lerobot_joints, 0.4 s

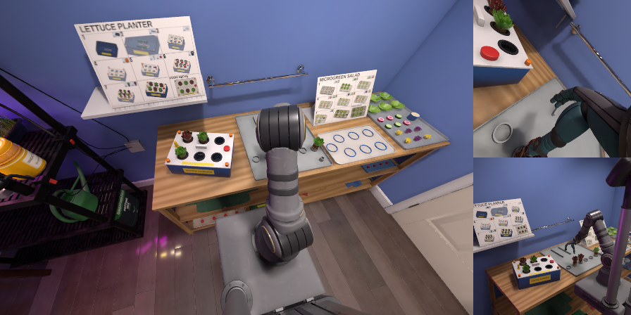R joints -9 29 -35 113 -99 -32 86, 511 -113 906, 0 0 -100, 99 14 0, 76, tips 13 -5 104, 20 84 105, 6 84 105. Torso joints 555. Base. Head -13 55. Camera 10 142 1516, 56 -13 -82, -23 -97 0
{"j1.pos": -8.8, "j2.pos": 29.3, "j3.pos": -35.2, "j4.pos": 112.6, "j5.pos": -98.8, "j6.pos": -31.9, "j7.pos": 85.6, "grip.pos": 95, "thumb_x.pos": 12.9, "thumb_y.pos": -5.2, "thumb_z.pos": 104.3, "index_x.pos": 20.4, "index_y.pos": 83.9, "index_z.pos": 104.8, "middle_x.pos": 5.6, "middle_y.pos": 83.9, "middle_z.pos": 104.9, "t1.pos": 554.7, "forward.pos": 0.0, "left.pos": 0.0, "turn_left.pos": 0.0, "pan.pos": -13.2, "tilt.pos": 54.8}

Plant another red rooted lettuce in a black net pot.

{"j1.pos": -0.5, "j2.pos": 36.1, "j3.pos": -33.1, "j4.pos": 112.9, "j5.pos": -86.5, "j6.pos": -32.6, "j7.pos": 73.2, "grip.pos": 95, "thumb_x.pos": 13.0, "thumb_y.pos": -4.6, "thumb_z.pos": 104.3, "index_x.pos": 20.3, "index_y.pos": 83.9, "index_z.pos": 104.9, "middle_x.pos": 5.5, "middle_y.pos": 84.1, "middle_z.pos": 104.9, "t1.pos": 554.7, "forward.pos": -0.1, "left.pos": 0.2, "turn_left.pos": 0.0, "pan.pos": -13.2, "tilt.pos": 54.8}
